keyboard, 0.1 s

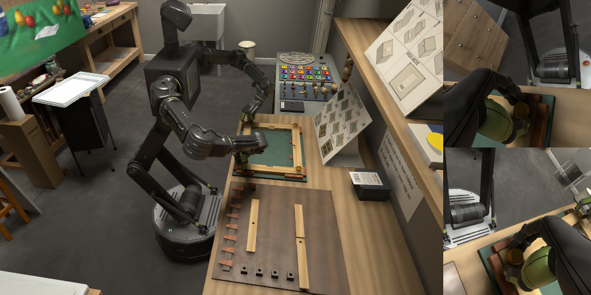R 68 876 1000, 0 100 1, -43 -1 90, 29, tips 16 26 124, 25 69 126, 5 72 126, -10 43 56, -22 41 51. L 127 874 1362, 0 100 0, 87 0 49, 26, tips 16 -28 123, 24 -68 125, 6 -70 125, -10 -43 56, -22 -42 51. Base. Camera 926, -2 61 79, 100 3 0

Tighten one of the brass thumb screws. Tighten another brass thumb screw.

R> q12 L> a1 q11 index 0 -1 0 ring 0 1 2 little -1 1 2
